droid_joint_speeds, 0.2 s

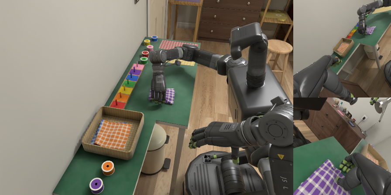R joints 88 50 -61 109 109 -80 -40, 450 -132 844, 0 1 -100, -13 99 1, 28, tips 14 25 124, 21 69 126, 4 67 125, -12 67 122, -28 70 109. L joints 126 84 -43 118 123 -110 20, 286 335 1083, 0 0 -100, -86 52 0, 96, tips 15 12 123, 21 -106 124, 4 -106 125, -13 -107 122, -28 -104 102. Torso joints 132. Base. Camera 446 702 1598, 7 -74 -67, -100 -9 -1

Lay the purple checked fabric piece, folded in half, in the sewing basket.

[0.01, -0.02, -0.01, 0.01, -0.01, 0.01, 0.03, 0.70, 0.003, 0.007, 0.002, 0.000, -0.010, 0.000, 0.000, 0.000, 0.000, 0.000, 0.000, 0.000, 0.000, 0.000, 0.000, 0.00, 0.00, 0.00, 0.00, 0.00, 0.00, 0.00, 0.00, 0.000, 0.000, 0.000, 0.000, 0.000, 0.000, 0.000, 0.000, 0.000, 0.000, 0.000, 0.000, 0.000, 0.000, 0.000, 0.000, 0.000, 0.000, 0.00]
